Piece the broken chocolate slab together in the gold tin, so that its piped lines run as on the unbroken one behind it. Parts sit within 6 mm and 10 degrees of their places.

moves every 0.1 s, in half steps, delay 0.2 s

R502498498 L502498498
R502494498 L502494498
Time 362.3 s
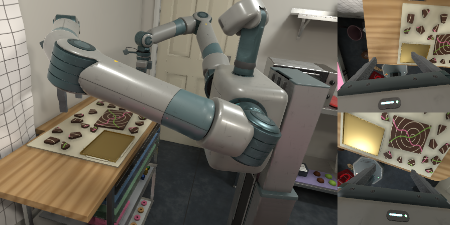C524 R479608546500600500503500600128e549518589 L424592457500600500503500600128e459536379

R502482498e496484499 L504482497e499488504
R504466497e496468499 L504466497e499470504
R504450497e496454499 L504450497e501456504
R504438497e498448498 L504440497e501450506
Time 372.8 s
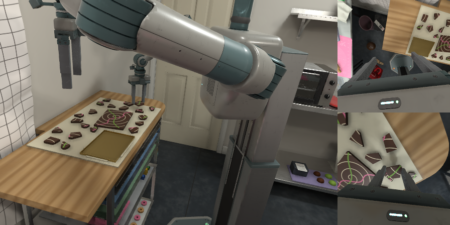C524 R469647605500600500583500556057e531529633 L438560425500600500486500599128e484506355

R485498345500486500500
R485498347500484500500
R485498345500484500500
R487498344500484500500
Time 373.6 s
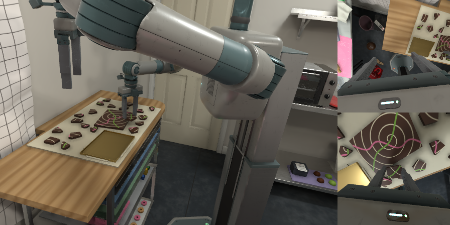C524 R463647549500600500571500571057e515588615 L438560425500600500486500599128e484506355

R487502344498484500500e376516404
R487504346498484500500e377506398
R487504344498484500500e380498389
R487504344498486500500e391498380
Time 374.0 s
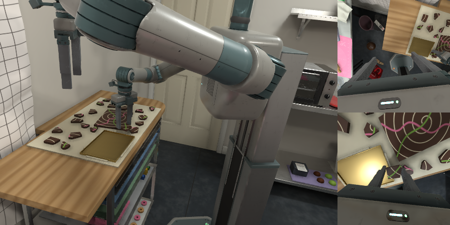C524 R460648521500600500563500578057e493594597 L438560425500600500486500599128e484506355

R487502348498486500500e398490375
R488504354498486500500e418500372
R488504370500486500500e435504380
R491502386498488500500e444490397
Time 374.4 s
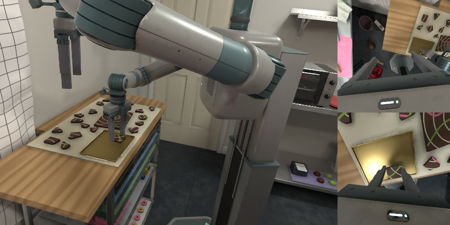C524 R457649490500600500555500584057e474594575 L438560425500600500486500599128e484506355

R494500414498492502500e455482421
R496500438498494502500
R499500464
R500498482
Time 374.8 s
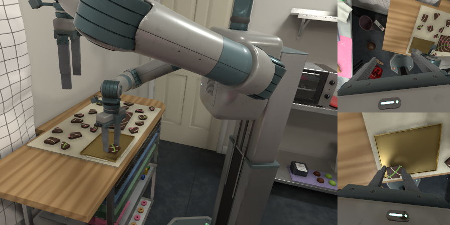C524 R455650474500600500550500586057e466592559 L438560425500600500486500599128e484506355

hold
hold
hold
hold
hold
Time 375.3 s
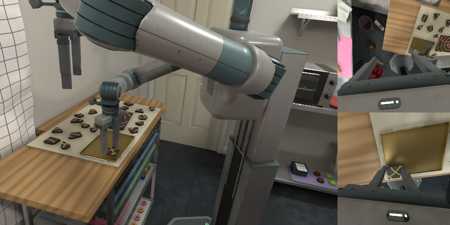C524 R455650473500600500550500587057e465592557 L438560425500600500486500599128e484506355

hold
R502500502
hold
hold
R502498502
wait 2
R500502500500498500500
R500506500
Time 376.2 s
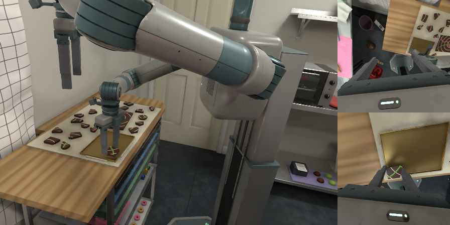C524 R455650473500600500550500587057e465592557 L438560425500600500486500599128e484506355

R502510500
R502510500
R502510500
R502510500
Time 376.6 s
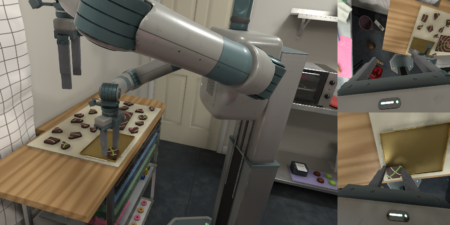C524 R455652473500600500549500587057e466593557 L438560425500600500486500599128e484506355

R504512497
R506510497
R506508497
R504504497
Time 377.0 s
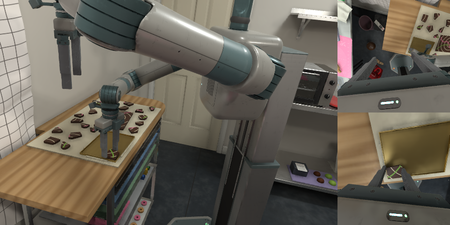C524 R456654473500600500549500587057e466594557 L438560425500600500486500599128e484506355

R502502498
hold
hold
hold
R502498498500500500510
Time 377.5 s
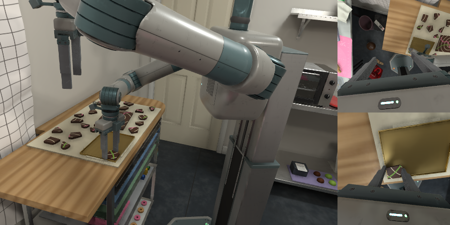C524 R456655473500600500549500587057e466595556 L438560425500600500486500599128e484506355

R502498498500500500505
hold
hold
R502492502
R502484502
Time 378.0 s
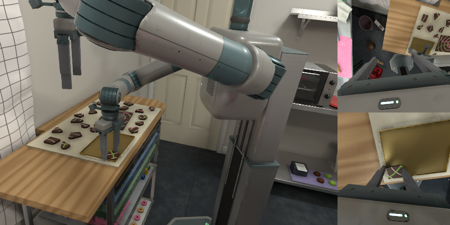C524 R456655472500600500549500587062e466595556 L438560425500600500486500599128e484506355

R495472511500496500500
R483462526500490500500
R463464555500478500500
R439474589500466500500
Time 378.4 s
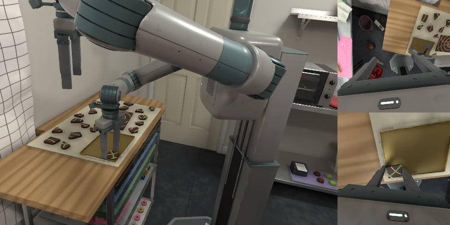C524 R455652473500600500548500588062e465592558 L438560425500600500486500599128e484506355

R421488616500456500500
R409494631500450500500e516438601
R406496638500448500500
R404496638500446500500
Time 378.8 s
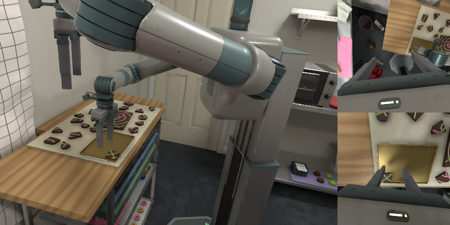C524 R443648490500600500528500596062e467583574 L438560425500600500486500599128e484506355

R406498638500446500500
R403498636500446502500
R406500638500446502500
R405504636500446502500
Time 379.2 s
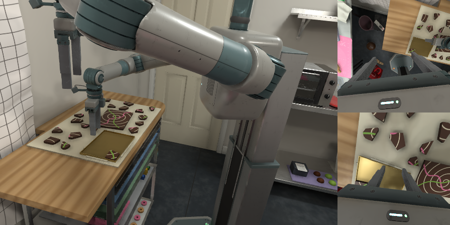C524 R423648518501600500490500600062e471574588 L438560425500600500486500599128e484506355

R405506636502446502500e503468520
R407506634502446502500e497476508
R414506623502450502500e492482497
R424506609500456502500
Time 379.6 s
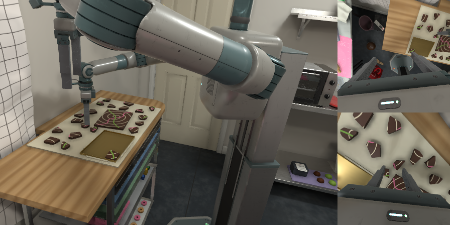C524 R408649540501600500462501592062e473569593 L438560425500600500486500599128e484506355

R439504587500464502500
R456502564502474502500
R471500540502482502500
R485500520502490502500
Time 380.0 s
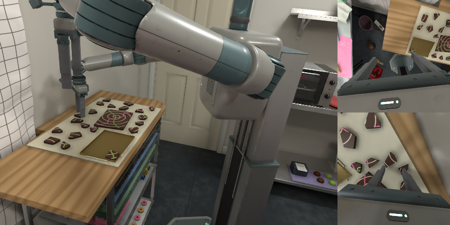C524 R394650559501600499439501579062e472567592 L438560425500600500486500599128e484506355

R493498509
hold
hold
hold
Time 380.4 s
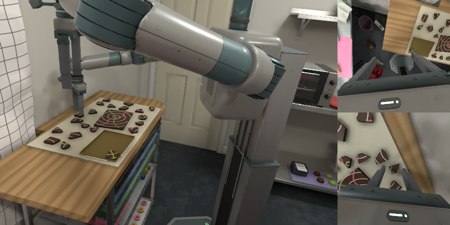C524 R391650564500600500435500576062e471567591 L438560425500600500486500599128e484506355

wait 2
R503498495
R503496495
R503496495
hold
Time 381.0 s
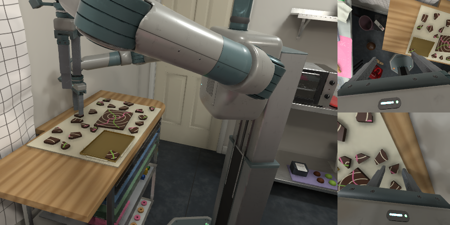C524 R391651563500600500435500576062e471567591 L438560425500600500486500599128e484506355

hold
R504506499500498500489
R502514500
R502520500
R502520498
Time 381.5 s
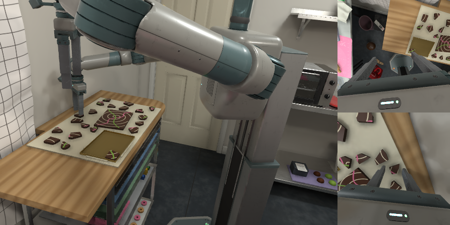C524 R391651563500600500434500575050e471568591 L438560425500600500486500599128e484506355

R502514498500500502500
R502508498
hold
hold
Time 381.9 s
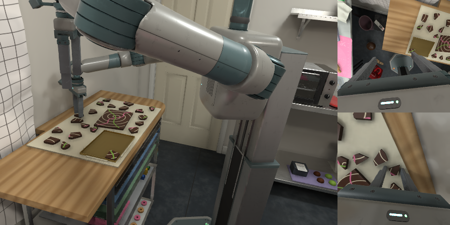C524 R391655563500600500434500575051e471569590 L438560425500600500486500599128e484506355

hold
R504498497500500500483
hold
hold
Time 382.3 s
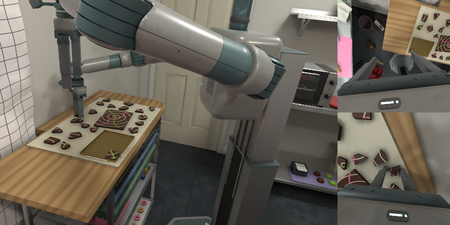C524 R391655563500600500434500575046e471569590 L438560425500600500486500599128e484506355

hold
R502496500
R502490500500500500496
R502480500
R503466495
R505458491500502500500
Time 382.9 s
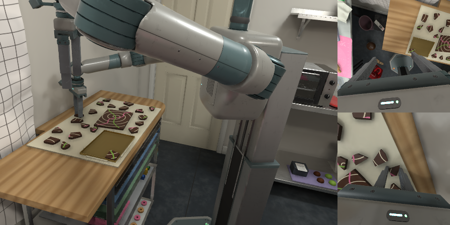C524 R391654563500600500434500575037e471569590 L438560425500600500486500599128e484506355

R514458470500514500500
R526464442500528500500e496488499
R542476406500544500500
R554488378500556498500
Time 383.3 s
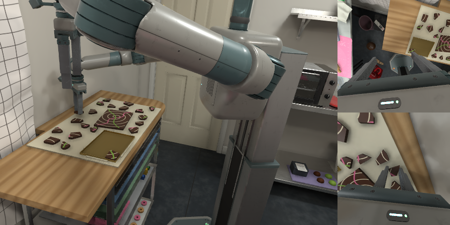C524 R393648559499600500440500580037e471566592 L438559425500600500486500599128e484506355

R561496358500566498500
R563498354500570498500
R565498352498570500500e475526451
R565500354498570500500
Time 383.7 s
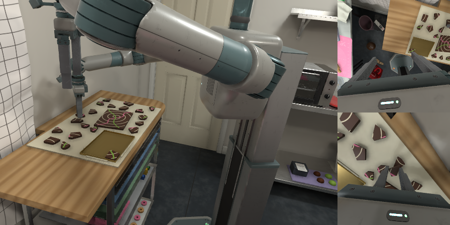C524 R401647539500600501469499595037e470569588 L438560425500600500485500599128e484506355

R565502354498570500500
R563504354500570498500
R563506356500568498500
R560508363500566500500e474540411
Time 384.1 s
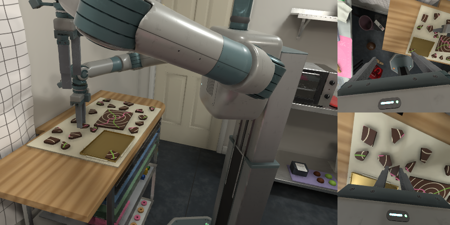C524 R413647512499600500512500599037e465575577 L438560425500600500486500599128e484506355

R556508375498560500500e480536416
R546506393498552500500
R537504418498540500500
R528504442500530500500
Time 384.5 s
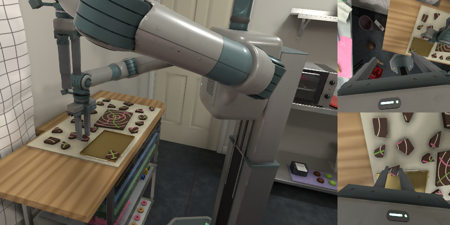C524 R424649486500600500553500585037e461582562 L438559425500600500486500599128e484505355

R517500463498518500500
R509498481498510500500
hold
hold
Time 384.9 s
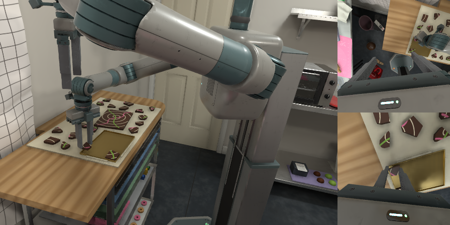C524 R427649477500600500565500576037e461585556 L438560425500600500486500599128e484506355

hold
hold
R502500502502500500500
R502502502
R500504502
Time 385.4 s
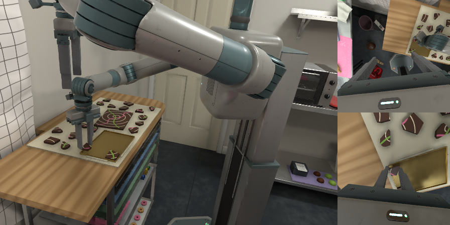C524 R428650477500600500565500576037e461585556 L438560425500600500486500599128e484506355

R500508502500502500500
R502510502
R502512502
R502510500
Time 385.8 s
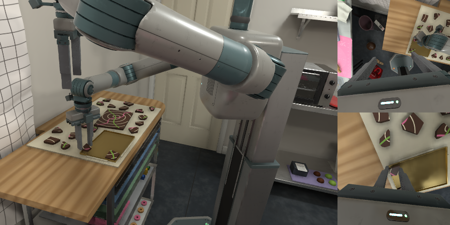C524 R427651477500600500566500575037e461586555 L438560425500600500486500599128e484506355

R502510500
R500510498
R498510498
R498506498
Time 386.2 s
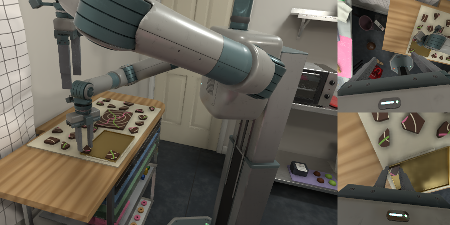C524 R427654477500600500566500575037e462587555 L438560425500600500486500599128e484506355

R500502498
hold
R500502498500500502500
hold
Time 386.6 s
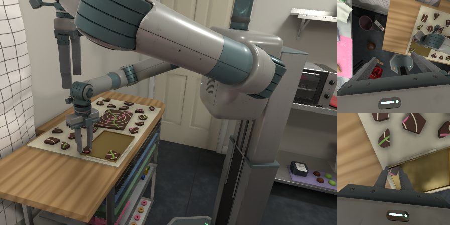C524 R427654477501600500566499575037e462587555 L438559425500600500486500599128e484506355

hold
hold
R502500498500500502517
hold
hold
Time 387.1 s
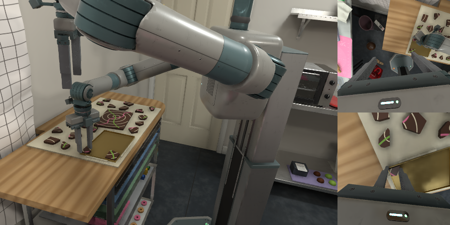C524 R427654477500600500566499575037e462587555 L438560425500600500486500599128e484506355

hold
R502490500
R502482502
R500470512498504500500
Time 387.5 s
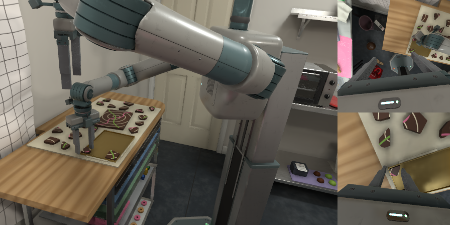C524 R427655477500600501566500575054e462588554 L438560425500600500486500599128e484506355

R498462533500508500500
R497464567500516500500e506478556
R494476608500524500500
R493488640500530500500
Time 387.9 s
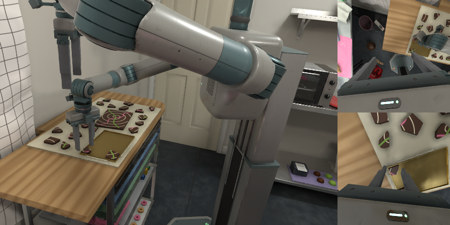C524 R426649482499600500569500572054e462585560 L438560425500600500486500599128e484506355

R491494657500534498500
R490498663500536498500
R488498665500538500500e559476609
R490498665500538500500e560468603
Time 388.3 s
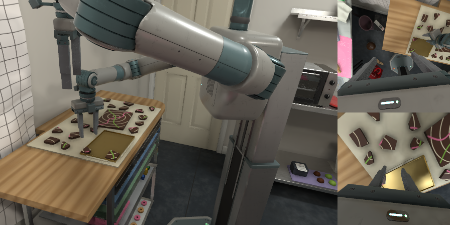C524 R425647505500600500581500559054e470582581 L438560425500600500486500599128e484506355

R490496663500538500500e561466595
R490498663500538500500e560468585
R490498663502538500500e559470575
R488498663502538500500e558468567
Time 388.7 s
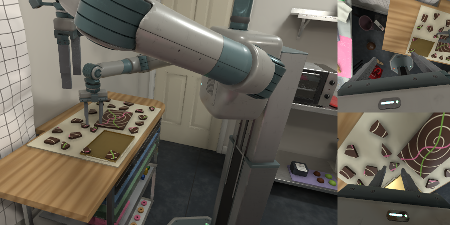C524 R422647539500600499594500535054e482576599 L438560425500600500486500599128e484506355

R488500663502536500500
R490502663502536502500
R490502663500536502500
R490504663500538502500
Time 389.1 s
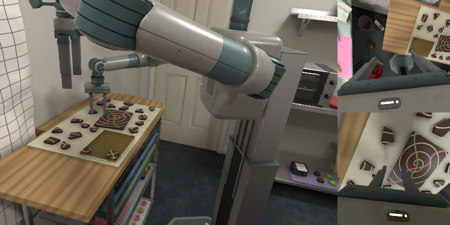C524 R420648565501600500599500515054e493570611 L438559425500600500486500599128e484506355

R488502663500538500500
R490504661502538500500
R489502657502536502500e507486509
R492502646502534502500e498490502
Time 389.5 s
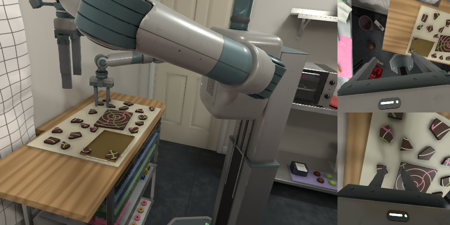C524 R417649599501600499599499489054e499567617 L438559425500600500486500599128e484506355

R491500628502530502500e487496494
R496502603502524500500e484500488
R496500575502516500500
R497500549502510502500
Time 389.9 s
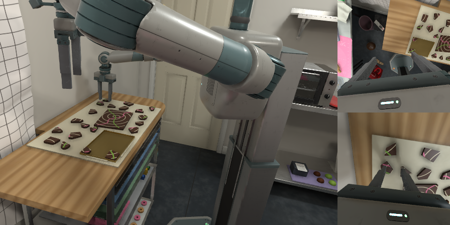C524 R415650621500600499596500471054e499565617 L438560425500600500486500599128e484506355

R500498526502506502500
R502498512
hold
hold
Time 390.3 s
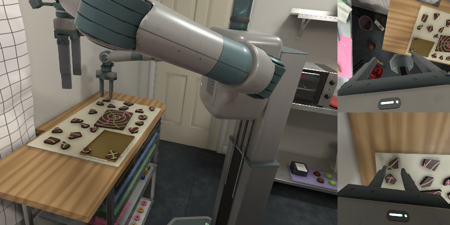C524 R414650630500600500594500465054e497565616 L438560425500600500486500599128e484506355

R502496498
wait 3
R504506497
R502514498
R502520498
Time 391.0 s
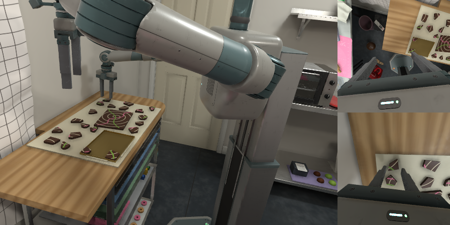C524 R414650631500600500594500465054e497565616 L438560425500600500486500599128e484506355

R502520498
R504514497
R502508498
R502502500
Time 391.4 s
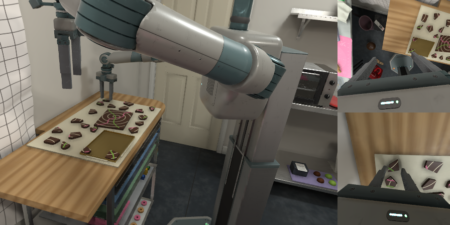C524 R414654631500600500594500465054e497567615 L438560425500600500486500599128e484506355

hold
hold
hold
R504496497500500500484
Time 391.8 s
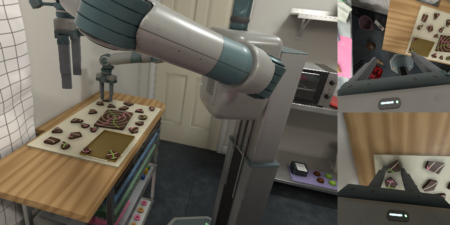C524 R414655631500600500594500465054e496568615 L438560425500600500486500599128e484506355

hold
hold
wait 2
R502488498500502500495
R502478498
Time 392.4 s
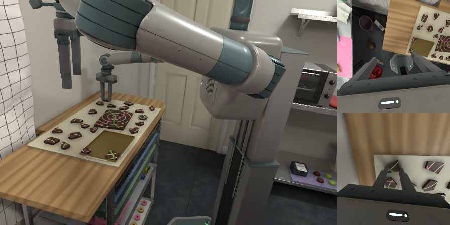C524 R414655631500600500594500465042e496568615 L438560425500600500486500599128e484506355

R502466498500498500500
R505460491500494500500
R512460466500474500500
R517464435500452500500
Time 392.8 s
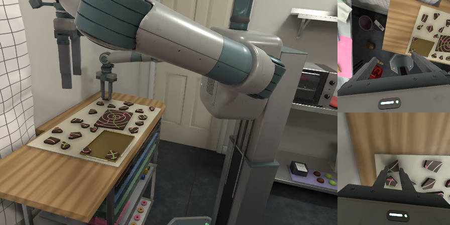C524 R414651630500600500594500466041e497566616 L438560425500600500486500599128e484506355

R528476397500420500500
R535486368500398500500
R540494349500382498500
R543498341500378498500e500502500
